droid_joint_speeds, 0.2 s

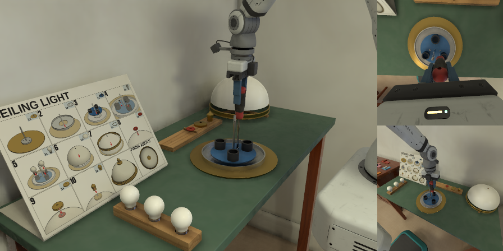R joints 14 24 113 0 43 155, 526 -113 191, 1 0 -100, 20 -98 0, 31. Torso joints 516. Base. Camera -10 744 497, 61 -70 -37, -76 -65 -1

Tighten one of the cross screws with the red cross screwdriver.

[0.02, -0.04, -0.02, 0.05, 0.08, -1.01, 0.80, 0.001, 0.000, 0.000, 0.00]
